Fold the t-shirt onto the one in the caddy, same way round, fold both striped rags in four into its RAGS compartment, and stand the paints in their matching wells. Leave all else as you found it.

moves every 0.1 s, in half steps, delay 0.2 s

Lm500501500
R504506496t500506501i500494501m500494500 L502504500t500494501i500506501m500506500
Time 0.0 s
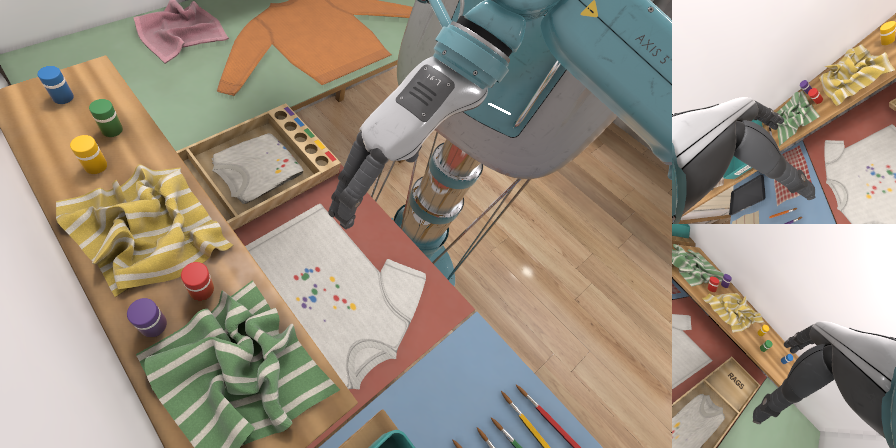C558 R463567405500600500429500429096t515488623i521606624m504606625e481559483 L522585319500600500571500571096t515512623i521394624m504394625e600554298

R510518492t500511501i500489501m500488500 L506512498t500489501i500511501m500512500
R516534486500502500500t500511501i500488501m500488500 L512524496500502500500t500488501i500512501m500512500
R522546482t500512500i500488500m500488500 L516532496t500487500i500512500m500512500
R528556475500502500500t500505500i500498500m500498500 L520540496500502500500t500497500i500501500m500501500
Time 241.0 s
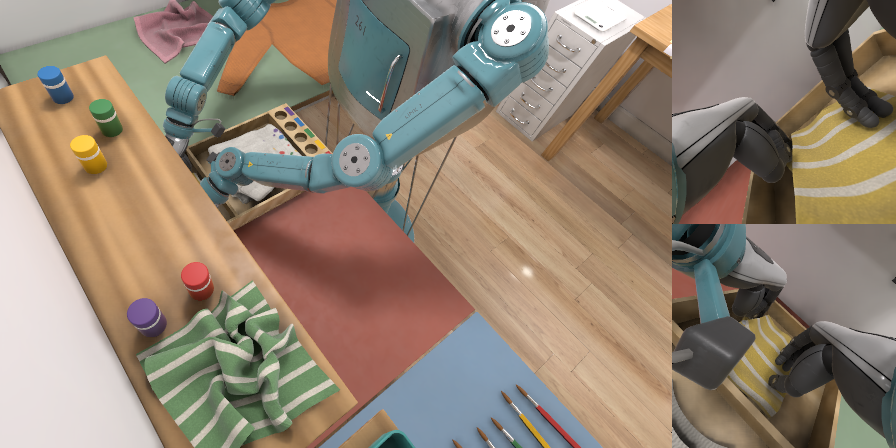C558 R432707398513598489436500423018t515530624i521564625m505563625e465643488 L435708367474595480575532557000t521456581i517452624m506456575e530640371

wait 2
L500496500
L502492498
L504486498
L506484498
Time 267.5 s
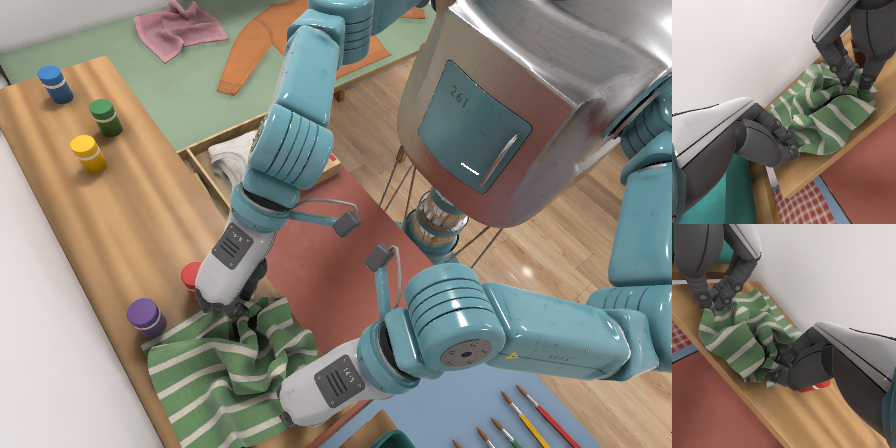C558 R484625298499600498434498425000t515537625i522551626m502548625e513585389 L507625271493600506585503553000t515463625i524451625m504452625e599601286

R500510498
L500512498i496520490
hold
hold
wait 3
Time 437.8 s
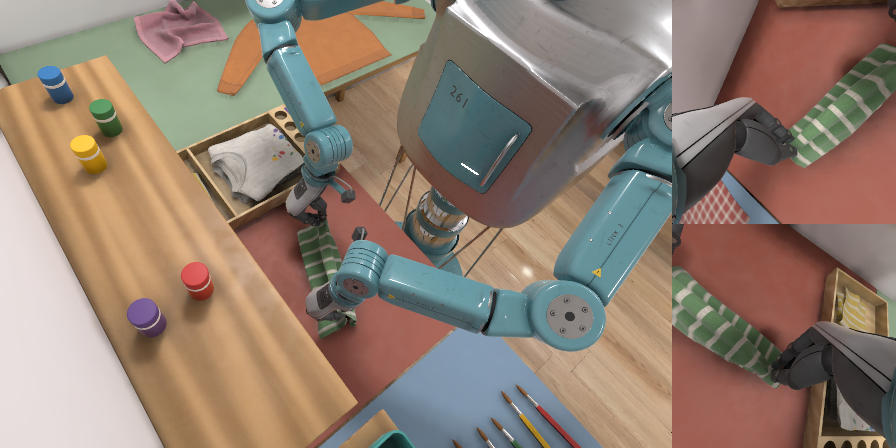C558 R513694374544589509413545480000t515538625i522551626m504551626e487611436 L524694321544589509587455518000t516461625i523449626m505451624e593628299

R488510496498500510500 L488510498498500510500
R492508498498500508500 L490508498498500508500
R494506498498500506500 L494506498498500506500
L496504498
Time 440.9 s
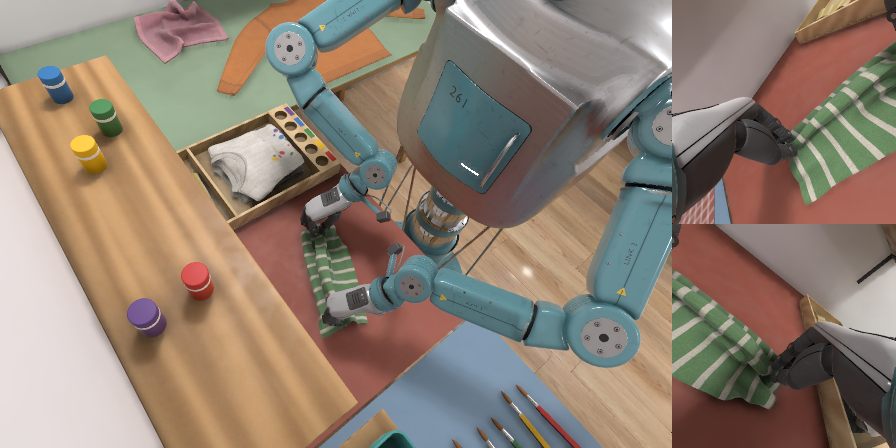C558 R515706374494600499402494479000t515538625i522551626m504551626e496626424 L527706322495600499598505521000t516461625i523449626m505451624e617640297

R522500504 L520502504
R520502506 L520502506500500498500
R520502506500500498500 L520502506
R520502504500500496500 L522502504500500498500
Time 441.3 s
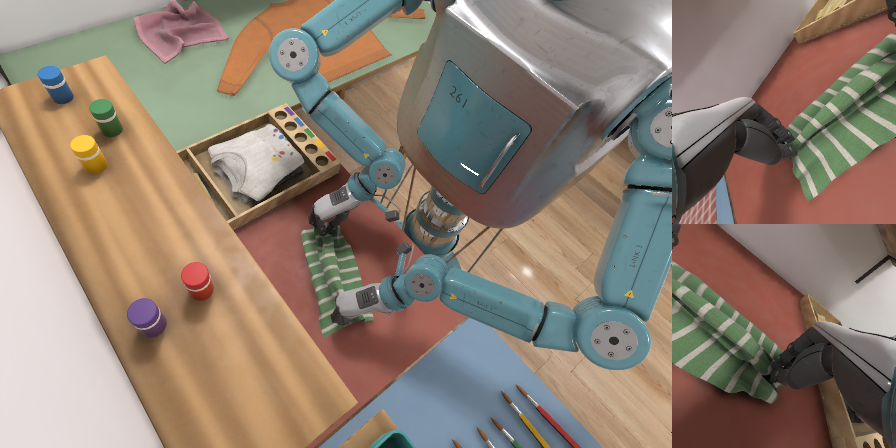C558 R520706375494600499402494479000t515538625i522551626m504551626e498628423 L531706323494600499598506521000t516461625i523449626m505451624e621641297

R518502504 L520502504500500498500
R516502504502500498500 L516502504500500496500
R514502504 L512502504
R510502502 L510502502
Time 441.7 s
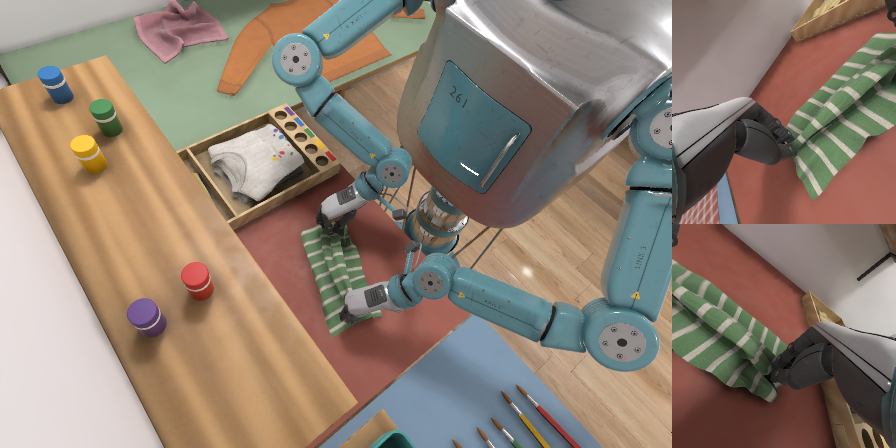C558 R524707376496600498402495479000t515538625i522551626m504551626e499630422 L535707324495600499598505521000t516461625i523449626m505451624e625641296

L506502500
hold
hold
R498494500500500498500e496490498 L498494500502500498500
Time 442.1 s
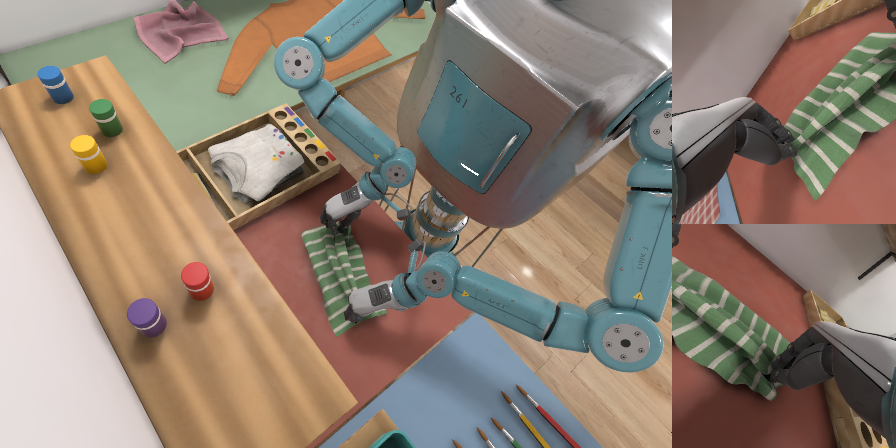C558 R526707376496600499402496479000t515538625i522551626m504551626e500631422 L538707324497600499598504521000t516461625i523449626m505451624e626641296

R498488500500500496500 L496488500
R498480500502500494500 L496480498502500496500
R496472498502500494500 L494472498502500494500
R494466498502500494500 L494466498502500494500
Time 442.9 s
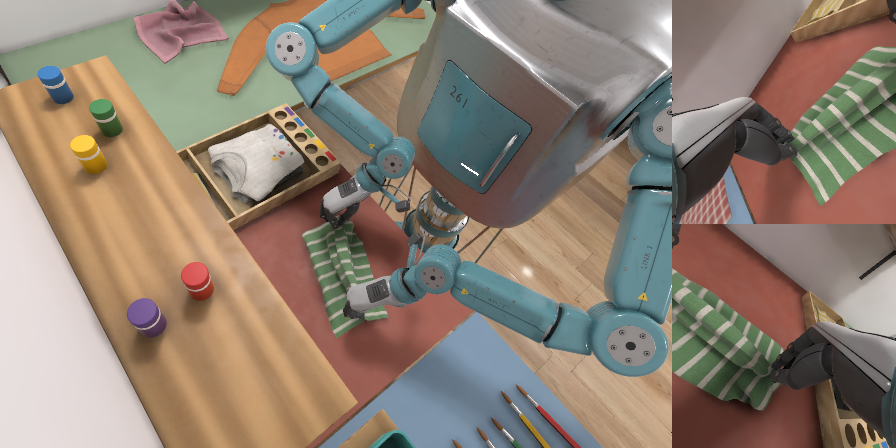C558 R525699376503600501402503479000t515538625i522551626m504551626e496625424 L536699324502600501598498521000t516461625i523449626m505451624e622636293

R496464498502500490500e484472510 L494462500502500490500
R496464500502500490500 L494464498502500490500
R494462500502500490500 L496464498502500490500
R496462498502500490500 L496462500502500490500
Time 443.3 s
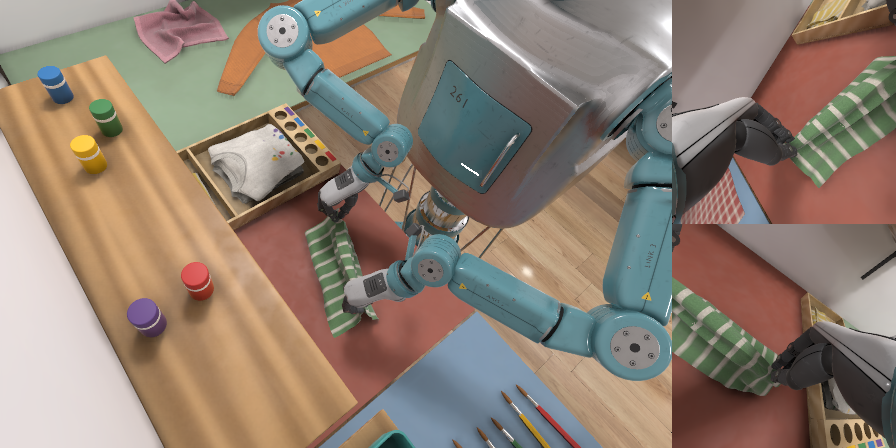C558 R524691376509600502403510479000t515538625i522551626m504551626e492619426 L535691324509600502597491521000t516461625i523449626m505451624e618632291

R498464498502500492500 L496462500502500490500
R498464498502500490500 L498464500502500490500
R498464500504500490500 L498464500504500490500
R498466500504500490500 L498466498504500490500
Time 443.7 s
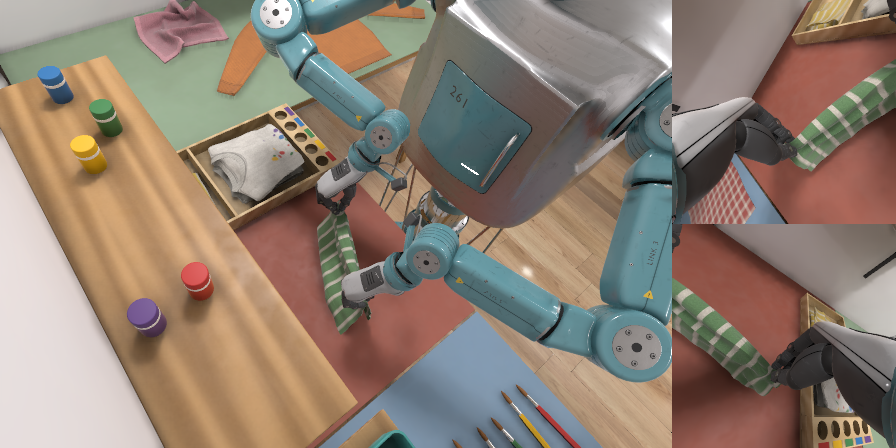C558 R524683376516599503404517479000t515538625i522551626m504551626e489615429 L535683324516599504596484521000t516461625i523449626m505451624e614628290

R498470500502500490500e490476510 L498470498502500490500
R498476500502500492500 L498476500500500492500
R500484500 L498484500
R500492500500500498500 L500492500502500498500
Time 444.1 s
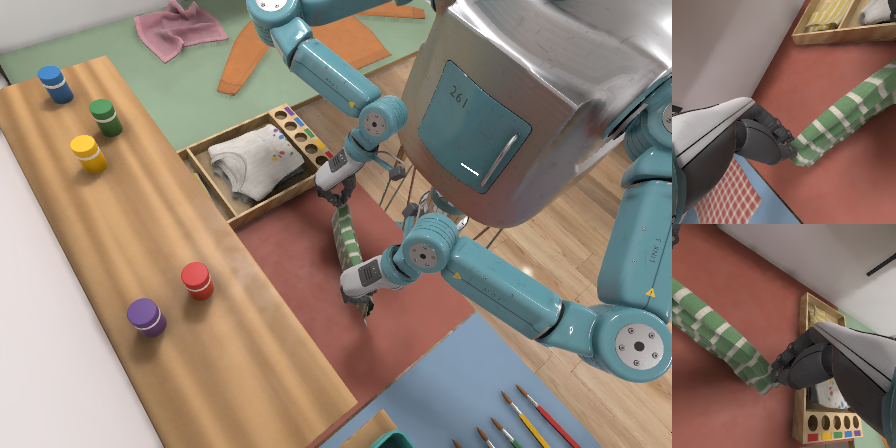C558 R524676376524597505405524480000t515538625i522551626m504551626e487610431 L535676323523597506595476521000t516461625i523449626m505451624e611625289

hold
hold
R500500500
hold
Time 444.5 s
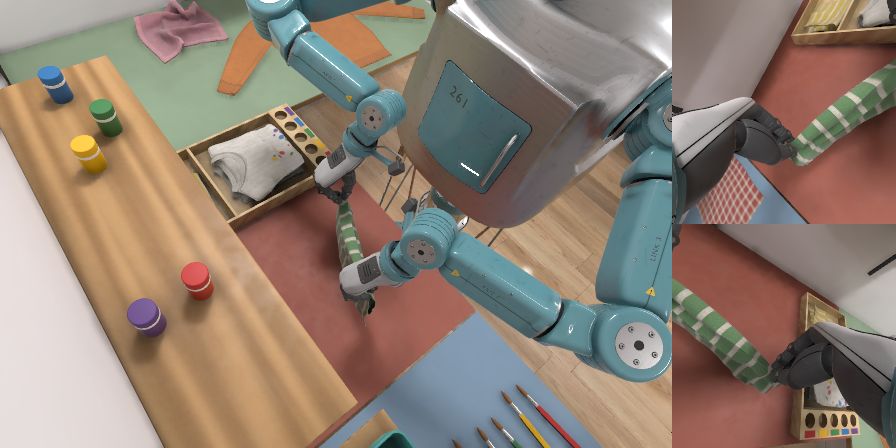C558 R524674376526596505406526480000t515538625i522551626m504551626e487608432 L535674324525597507594474520000t516461625i523449626m505451624e609624289

hold
hold
hold
hold
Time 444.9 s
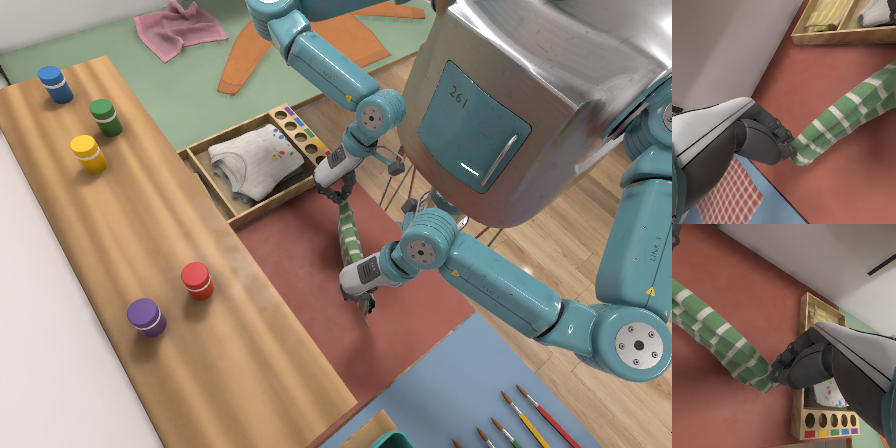C558 R524674376526596505406526480000t515538625i522551626m504551626e487608432 L535674324525597507594474520000t516461625i523449626m505451624e609624289

hold
hold
hold
hold
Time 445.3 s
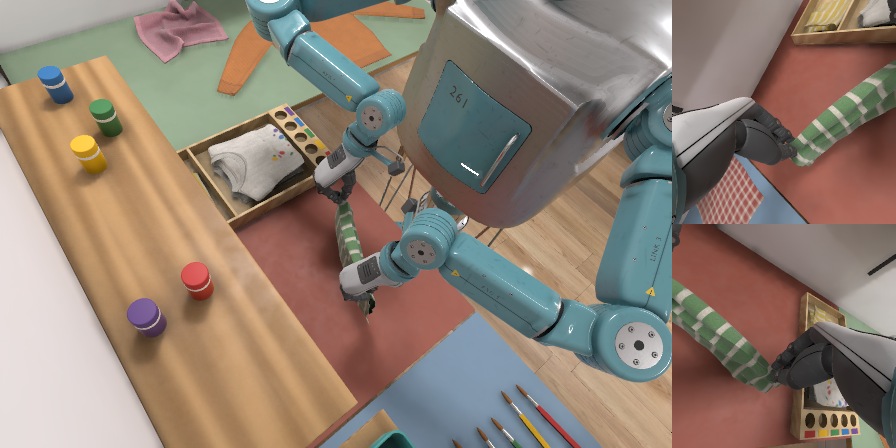C558 R524674376526596505406526480000t515538625i522551626m504551626e487608432 L535674324525597507594474521000t516461625i523449626m505451624e609624289

hold
hold
hold
hold
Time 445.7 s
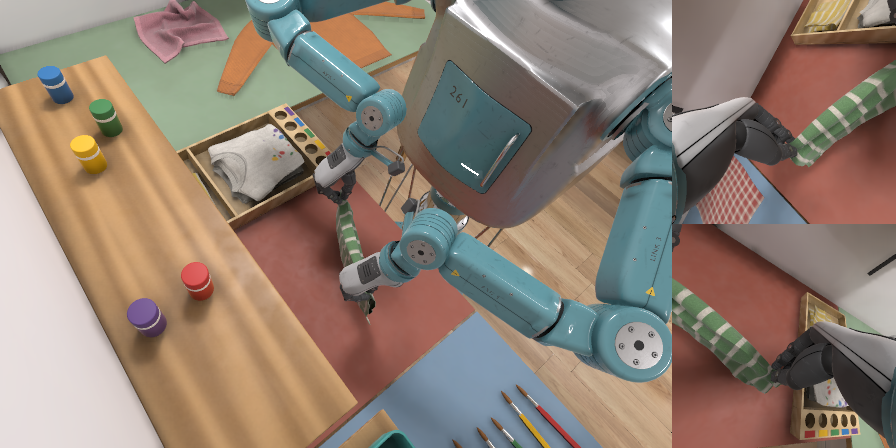C558 R524674376526596505406526480000t515538625i522551626m504551626e487608432 L535674324525597507594474521000t516461625i523449626m505451624e609624289

hold
hold
hold
hold
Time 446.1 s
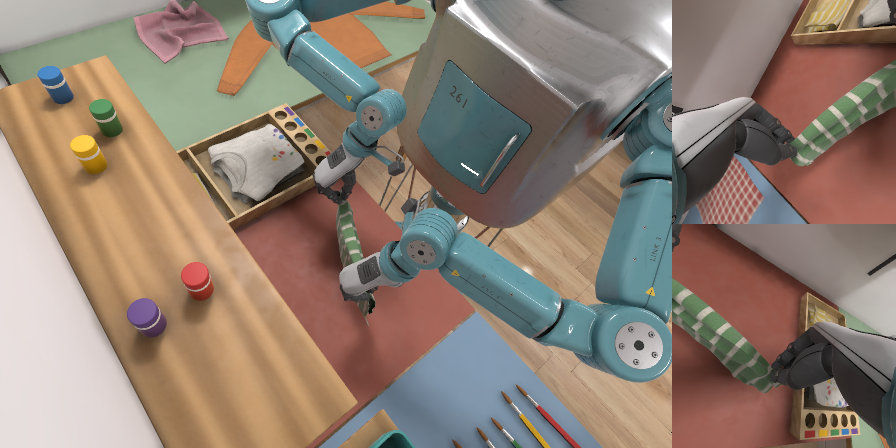C558 R524674376526596505406526480000t515538625i522551626m504551626e487608432 L535674324525597507594474521000t516461625i523449626m505451624e609624289

hold
R478500494 L480500494
R468500493 L468500493
R510500504 L510500502
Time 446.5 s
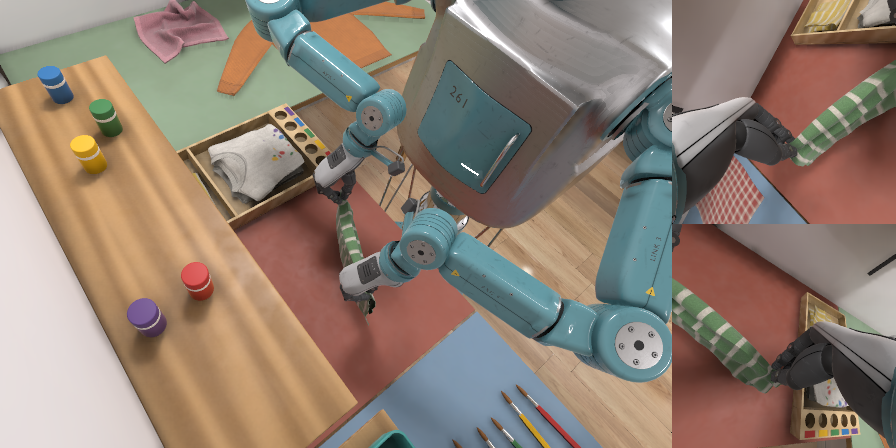C558 R523674376526596505406526480000t515538625i522551626m504551626e487608432 L534674323525597506594474520000t516461625i523449626m505451624e609624289

R556500513 L554498513e540496485
R518498502 L518498502e510494494
R458500489 L458500491e466496509
R482502498 L482502500
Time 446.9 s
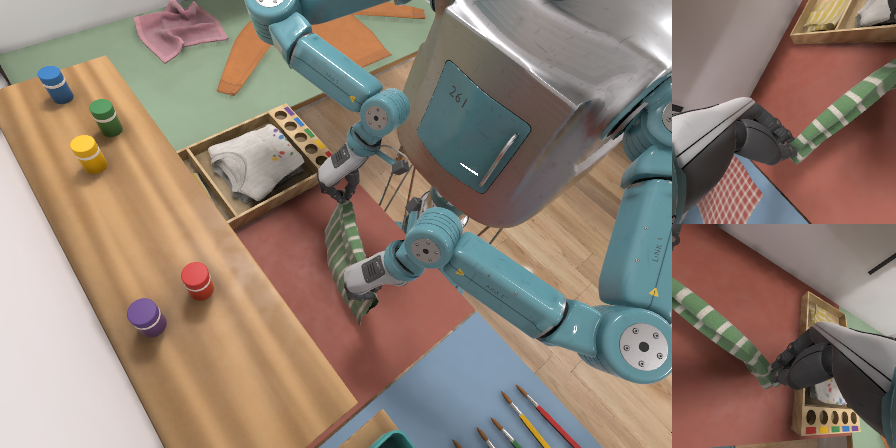C558 R527674376526596505406526479000t515538625i522551626m504551626e487609431 L538674324525597506594474520000t516461625i523449626m505451624e611623288

R542500511e510508476 L544500511
R538498505 L540498505
R490498496 L490500494
R470502497 L468502497
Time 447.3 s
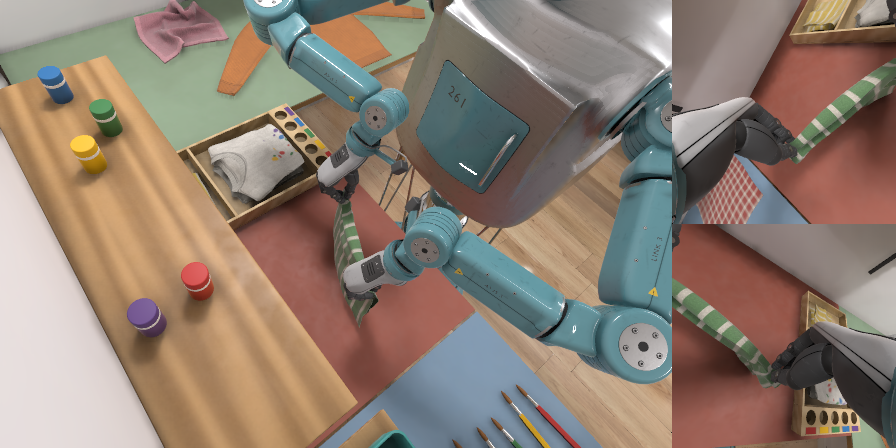C558 R527674376526596505406526480000t515538625i522551626m504551626e487609431 L538674324525597506594474520000t516461625i523449626m505451624e611623288

R484502498
hold
hold
hold
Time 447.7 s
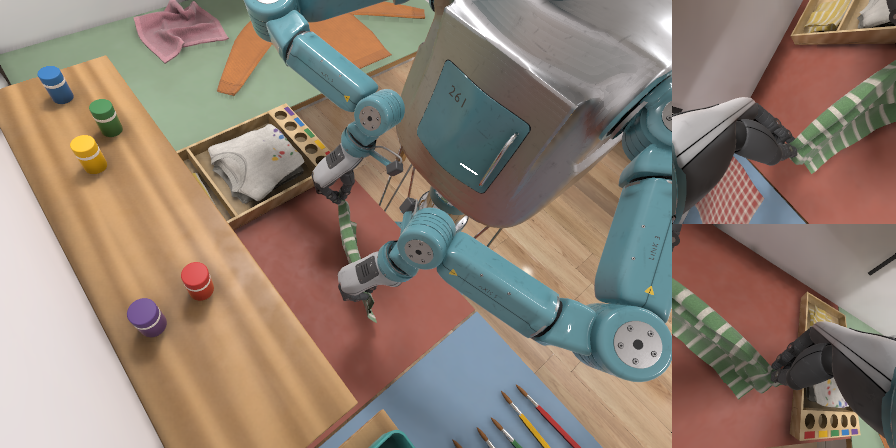C558 R523674376526596505406526480000t515538625i522551626m504551626e487609432 L535674324525597507594474520000t516461625i523449626m505451624e609623288

hold
hold
hold
hold
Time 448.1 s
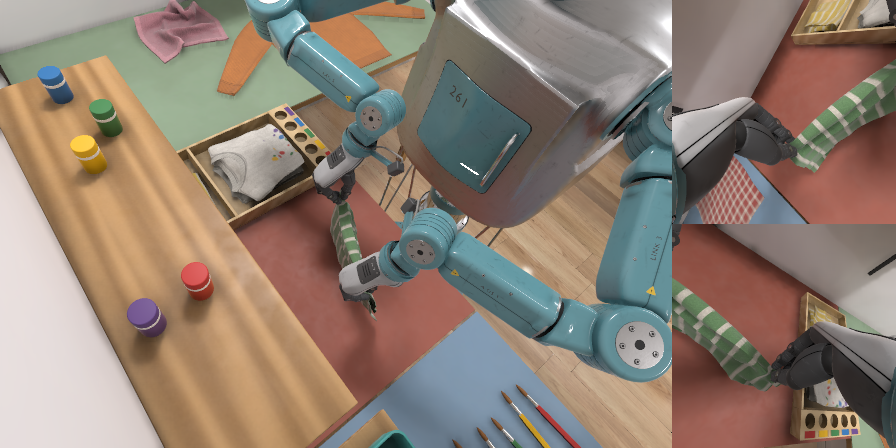C558 R523674376526596505406526480000t515538625i522551626m504551626e487609432 L535674324525597507594474521000t516461625i523449626m505451624e609623288

hold
hold
hold
hold
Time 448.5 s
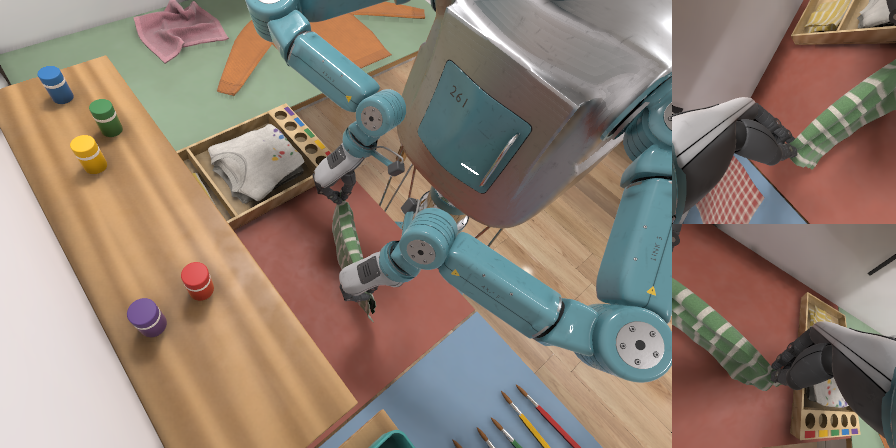C558 R524674376526596505406526480000t515538625i522551626m504551626e487609432 L535674324525597507594474521000t516461625i523449626m505451624e609623288

hold
hold
hold
hold
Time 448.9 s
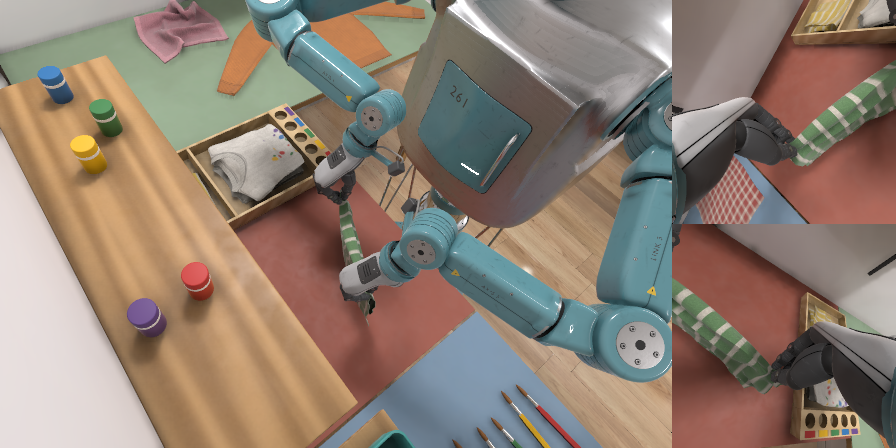C558 R524674376526596505406526480000t515538625i522551626m504551626e487609432 L535674324525597507594474521000t516461625i523449626m505451624e609623288

hold
hold
hold
hold
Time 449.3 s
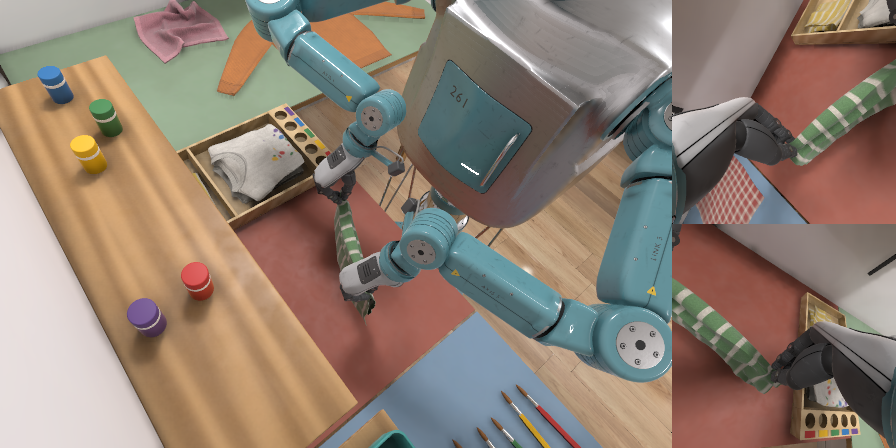C558 R524674376526596505406526480000t515538625i522551626m504551626e487609432 L535674324525597507594474521000t516461625i523449626m505451624e609623288

hold
hold
hold
hold
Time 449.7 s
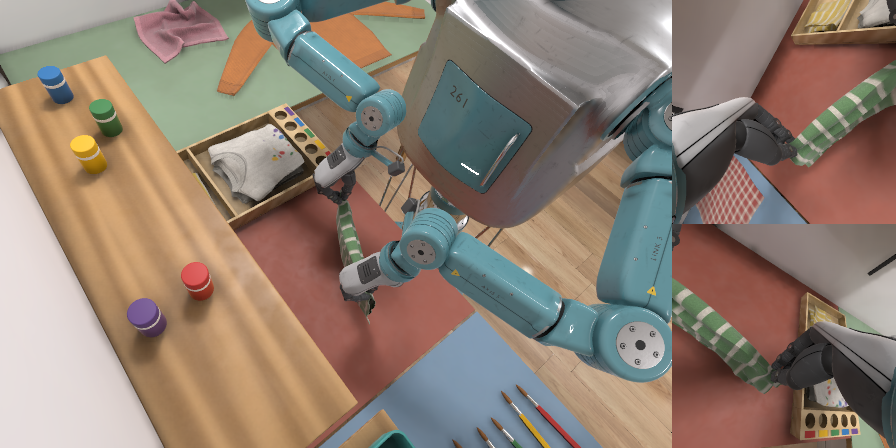C558 R524674376526596505406526480000t515538625i522551626m504551626e487609432 L535674324525597507594474521000t516461625i523449626m505451624e609623288

hold
hold
R494498502500500504500 L494500500498500504500
R488498502498500508500 L486500500498500508500
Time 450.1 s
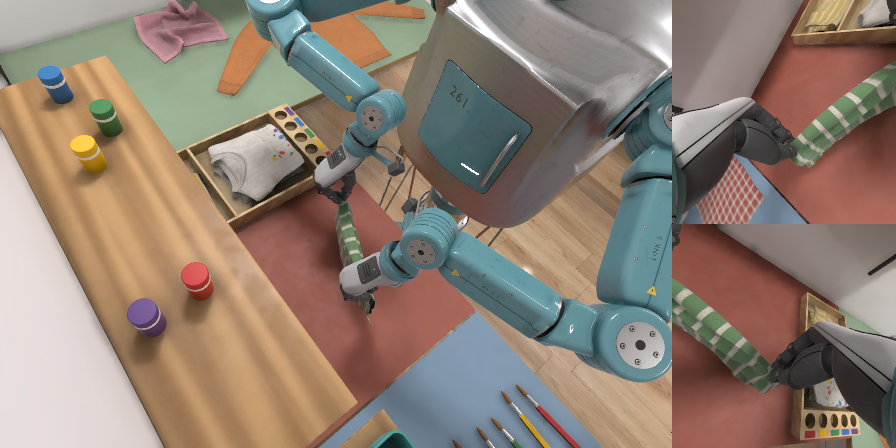C558 R524674376526596505406526480000t515538625i522551626m504551626e487609432 L535674324525597507594474521000t516461625i523449626m505451624e609623288

R480498502498500510500 L480498502496500510500
R474498503498500514500 L474498503496500514500
R468498503496500518500 L470498505496500518500
R466498503494500520500 L466500503496500520500
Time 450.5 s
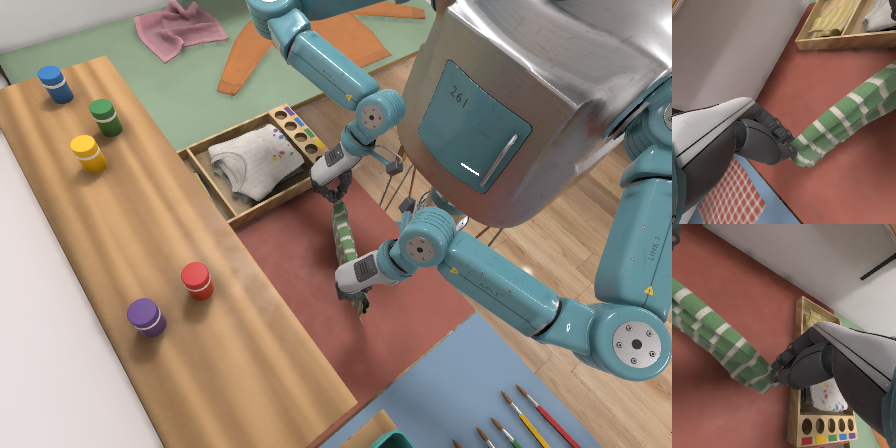C558 R520673376520598504404520480000t515538625i522551626m504551626e487608432 L531673324519598504596480521000t516461625i523449626m505451624e609624289

R464500503494500520500 L464500503494500520500
R464500503496500520500 L464498503494500520500
R464500501496500520500 L466498501494500520500
R466498499496500522500e498492496 L466500499494500520500
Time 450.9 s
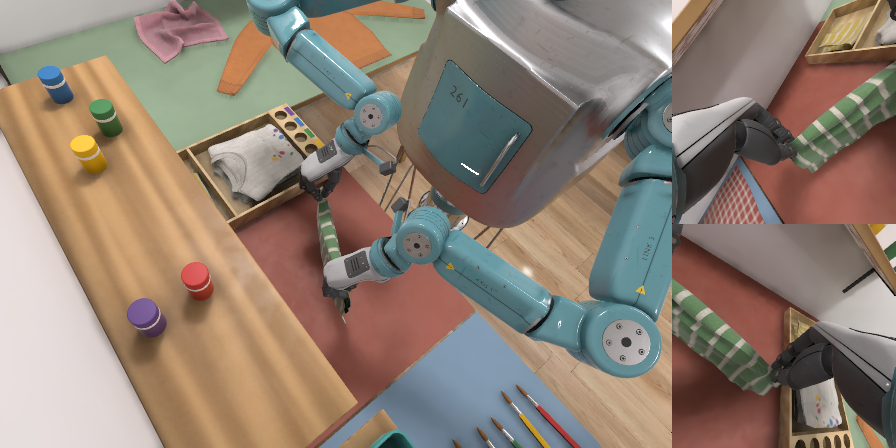C558 R512673377506600501402506479000t515538625i522551626m504551626e486607433 L523673324505600501598495521000t516461625i523449626m505451624e608626290

R466500499496500522500e498492494 L466502499494500520500
R466500499496500520500e500496498 L466500499496500520500
R466500497496500518500e500498500 L466500497496500520500
R466500497494500518500e500498500 L466500497496500518500
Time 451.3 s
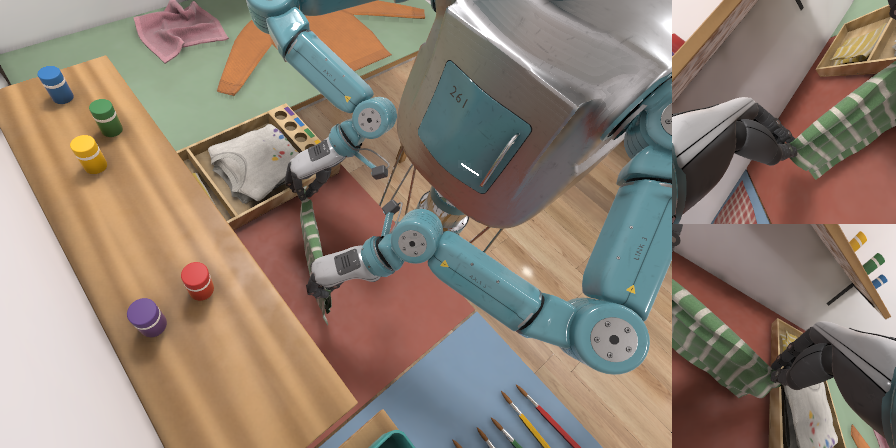C558 R504673376490599498403490479000t515538625i522551626m504551626e486606433 L515673324491600497597510521000t516461625i523449626m505451624e607629292

R466502497494500518500e500500498 L466502495496500518500
R464502495496500518500 L466502495496500518500
R464502493496500518500 L466504493494500518500
R466504493496500518500 L466502493494500518500
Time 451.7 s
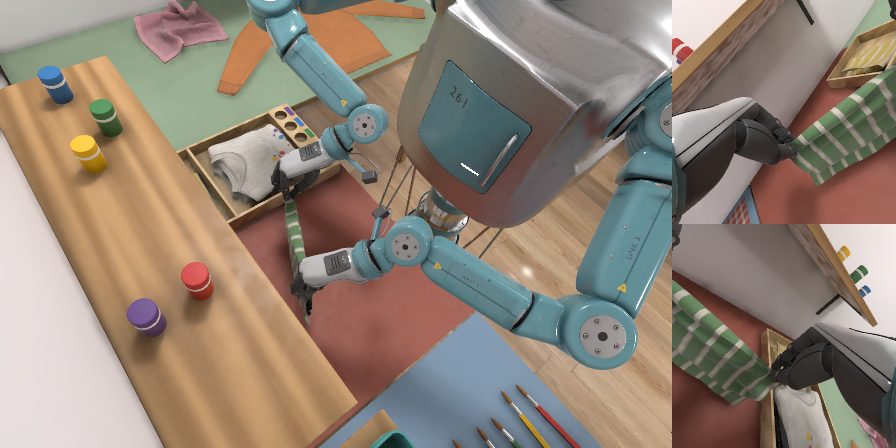C558 R496673375477597495405476480000t515538625i522551626m504551626e486605433 L507673323477597495595523521000t516461625i523449626m505451624e606631294

R466504493496500518500 L466504493496500518500
R466504493496500518500 L466506491496500518500
R468504491496500516500 L468504491496500518500
R472504491496500514500e504500490 L472504493496500516500
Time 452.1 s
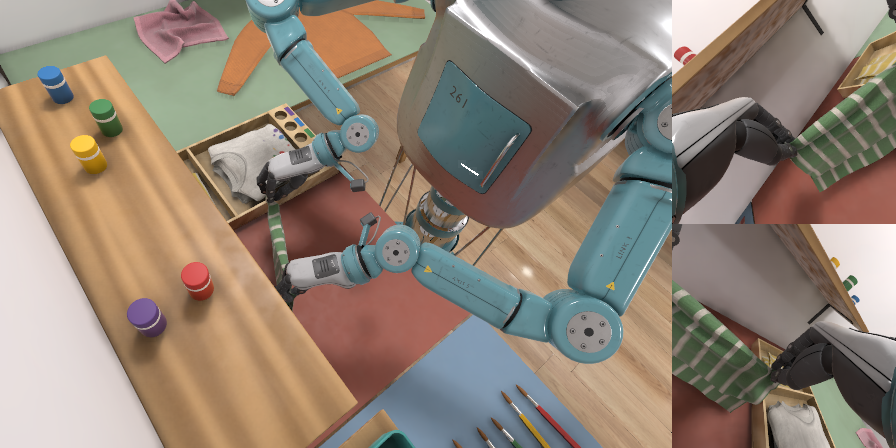C558 R488674374464593492409463480000t515538625i522551626m504551625e486606432 L499674321465593492591536520000t516461625i523449626m505451624e605635297

R478502492496500512500 L478502492498500512500
R486502494498500510500 L484502496498500508500
R492502498 L492502498
L498500498500500502500
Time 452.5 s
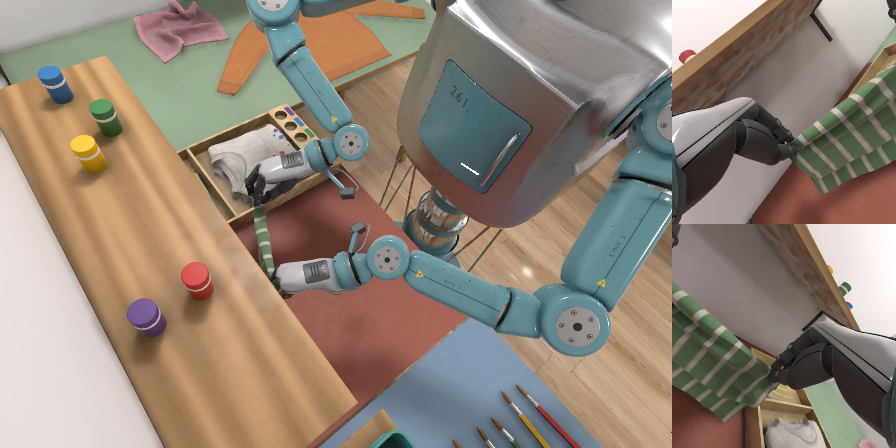C558 R482674372455589490413454481000t515538625i522551626m504551625e487607431 L493674319456589490587546519000t516461625i523449626m505451624e604638301

hold
hold
L500500500
hold
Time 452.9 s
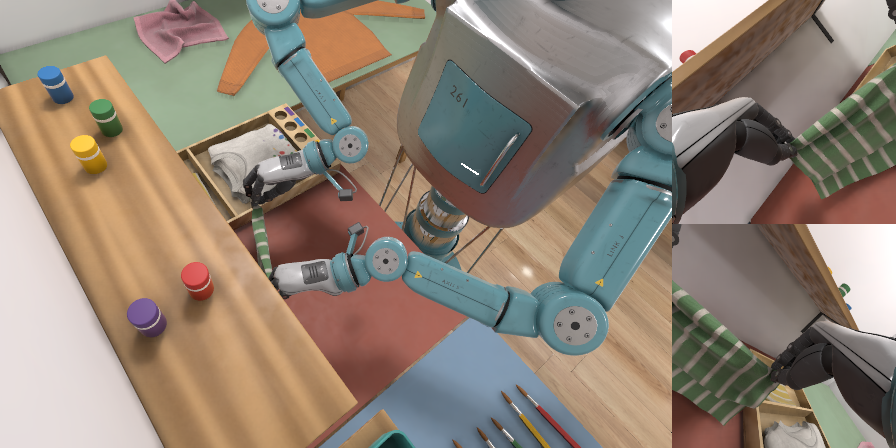C558 R481674372454588490414453481000t515538625i522551626m504551625e487607430 L493675319454588490586547519000t516461625i523449626m505451624e604639301

hold
hold
hold
hold
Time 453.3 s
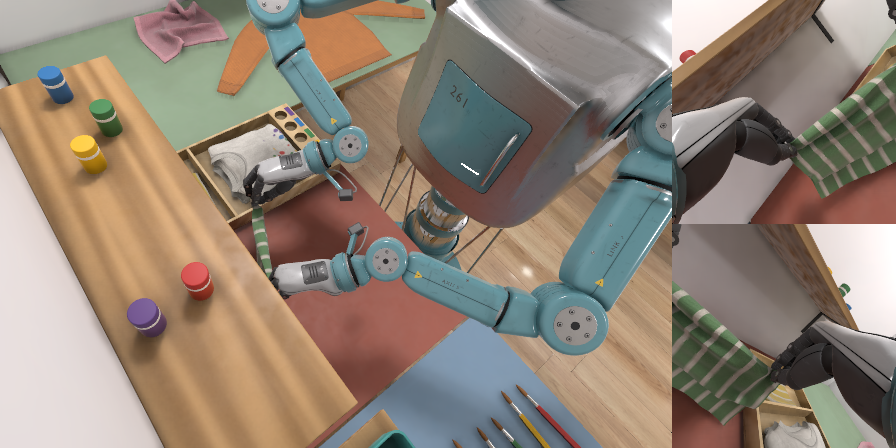C558 R481674372454588490414453481000t515538625i522551626m504551625e487607430 L493675319454588490586547519000t516461625i523449626m505451624e604639301

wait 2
R504496500500500496500 L504496500500500498500
R508490500502498492500 L510490500502498494500
R512484498502498488500 L518484500504496488500e498476480
R516482498504496486500 L522480500504496484500
R520480498504496482500 L526480499504496482500
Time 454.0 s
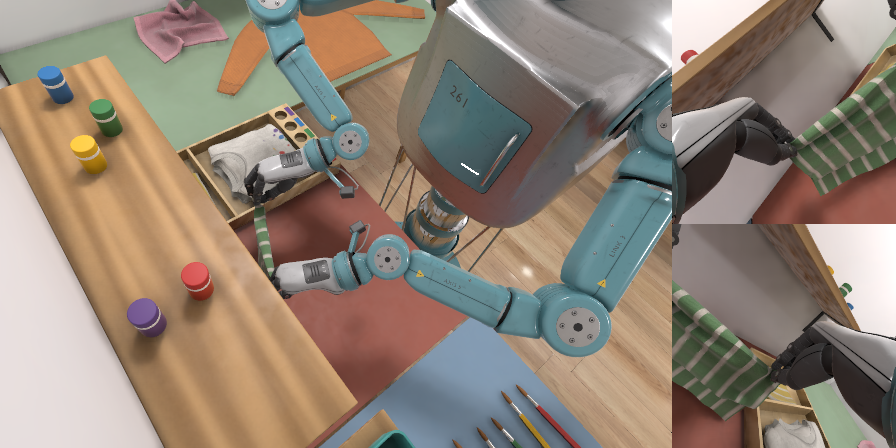C558 R483673372458590491412457480000t515538625i522551626m504551625e486606431 L494673319457590490588544520000t516461625i523449626m505451624e604638301

R522480498504496480500 L530482499506496480500
R522486498506494480500 L532486503506496480500
R522492500506494482500 L532490503506496482500
R524494500504496484500e496484504 L532494503506496484500
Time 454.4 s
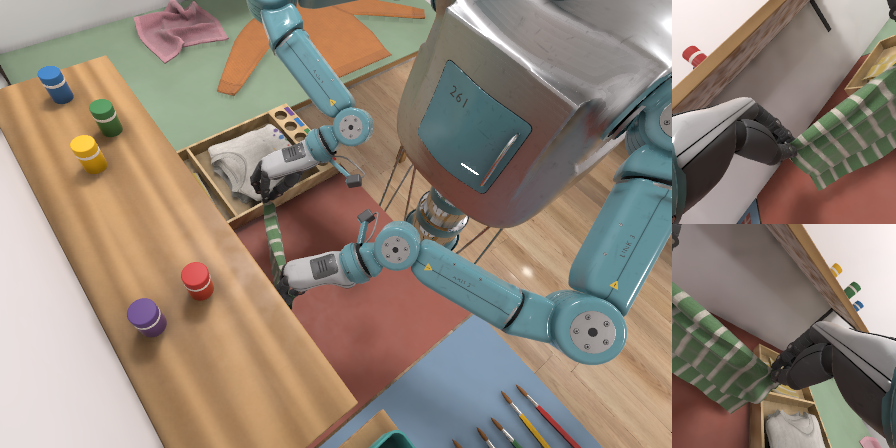C558 R488669371470595492408469477000t515538625i522551626m504551626e485602434 L501669319470595492592531524000t516461625i523449626m505451624e604632296

R526494501504496486500 L534494501504496486500
R526498501506494488500 L534496503504496486500
R526498501506494488500 L536498503504494486500
R526498501504496488500 L536498505504494488500
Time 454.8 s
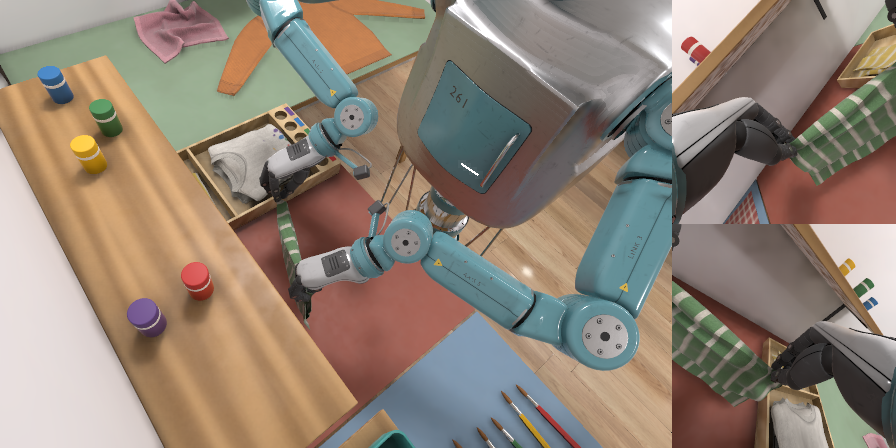C558 R493668371482598495406481472000t515538625i522551626m504551626e484599435 L508668320481598495594520528000t516461625i523449626m505451624e605629294

R526498501504496486500 L536498505504496488500
R528498503504496486500 L536500505504496486500
R528498503504496488500 L536500507506496486500
R528500505504496488500 L536498509506496488500e508490492
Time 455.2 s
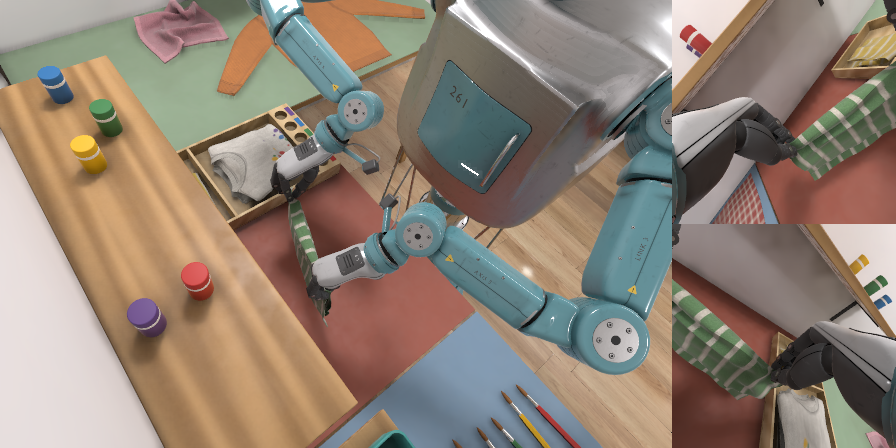C558 R499668372491600498406491468000t515538625i522551626m504551626e484599435 L517668321491600497594510531000t516461625i523449626m505451624e607628292

R530500505506494486500 L536498507504494488500
R530500505506494486500 L536500507504494486500
R528500505504496488500 L536500509504496486500
R528500507504498488500e500496498 L536500509504496486500
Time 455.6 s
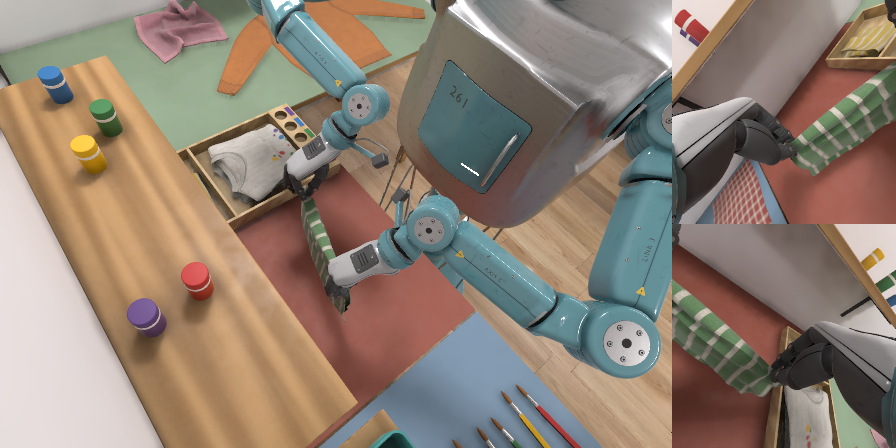C558 R506668373501600501406501465000t515538625i522551626m504551626e484599436 L525668323500600500594500535000t516461625i523449626m505451624e609627291

R532500509504498488500e500496496 L536500511504496488500
R536500511504498488500 L538502513506498488500
R540502515506498488500 L540504515506500488500
R542504517506500488500 L542504517506500488500
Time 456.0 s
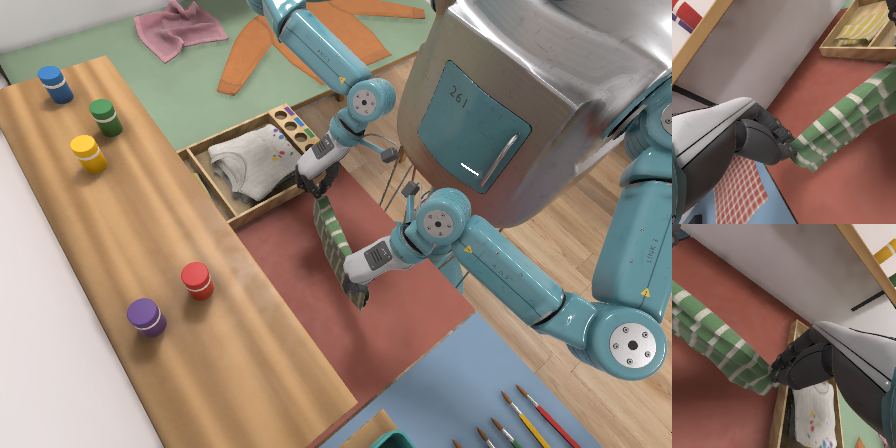C558 R513668375510599503408510463000t515538625i522551626m504551626e484599435 L533668326509600504592490538000t516461625i523449626m505451624e610627290

R542508517506500488500 L540506517504500486500
R534510515506500488500 L534508513504500486500
R526508511504500488500 L526510511506500488500
R514506506502500492500 L514506506
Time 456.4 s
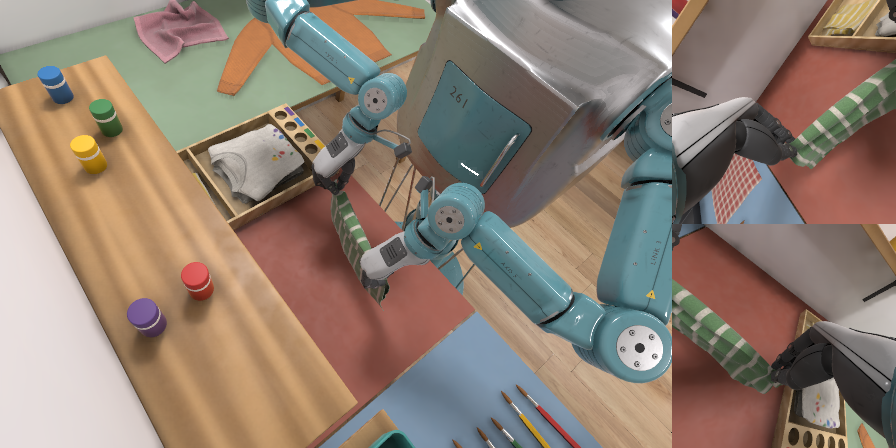C558 R522669379518598508409520463000t515538625i522551626m504551626e485601434 L542669329518598507591480537000t516460625i523449626m505451624e613627289

hold
R500500500
hold
hold
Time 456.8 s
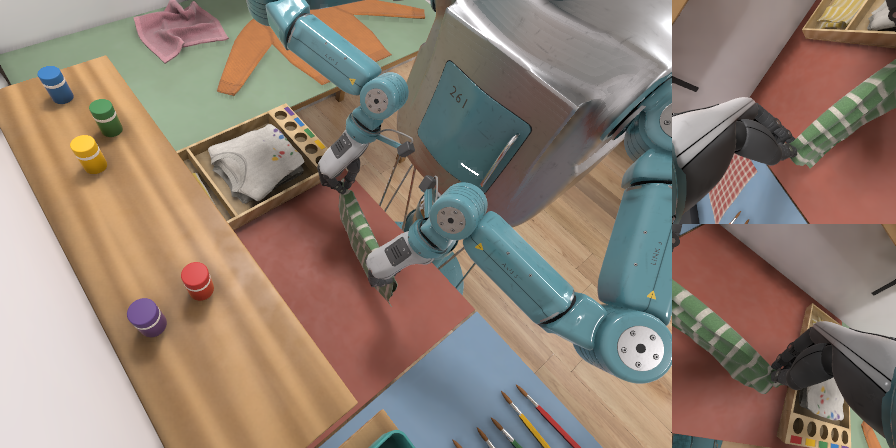C558 R525670380523597509410524464000t515538625i522551626m504551626e485602434 L545670330522597509590476537000t516460625i523449626m505451624e613628289

hold
R500512500502500498500 L500510500502500496500
R500524500504500494500e500506502 L500522500502500492500
R500532500504500492500e500510504 L500534500502500492500
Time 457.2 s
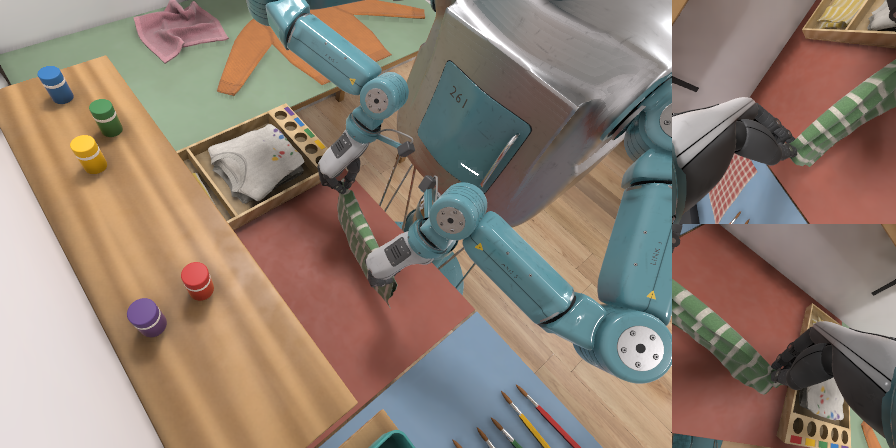C558 R525670380523597509410525464000t515538625i522551626m504551626e485602434 L545670330522597509590476537000t516460625i523449626m505451624e613628289

R496536500502500494500e502516506 L498538500502500494500e498506504
R488536496502500496500e500516510 L488536496502500496500
R478530492502500496500e500510510 L478530490502500496500
R472526489500500496500e498504512 L472526489502500496500
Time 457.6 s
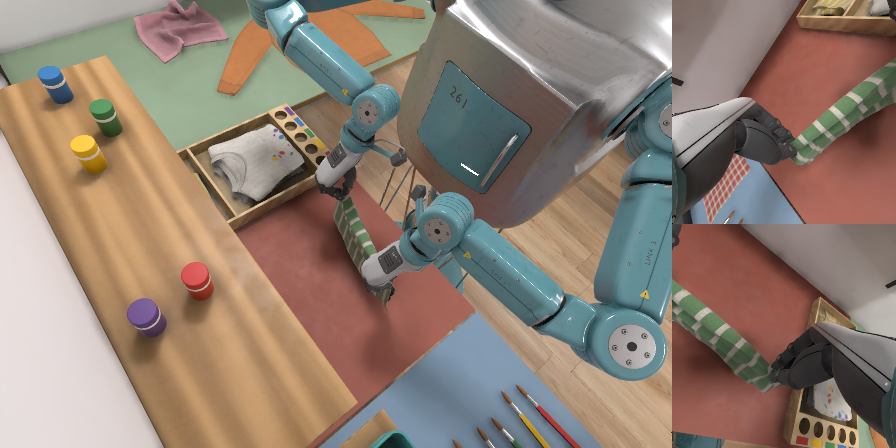C558 R525677380527595511411530464000t515538625i522551626m504551626e485605435 L545677330528596511588470536000t516460625i523449626m505451624e613629290

R468524487500500494500 L468524487502500496500
R468522487502500496500 L468522489502500496500
R470522489502500496500 L470522489502500496500
R470522487502500496500 L470522487502500496500
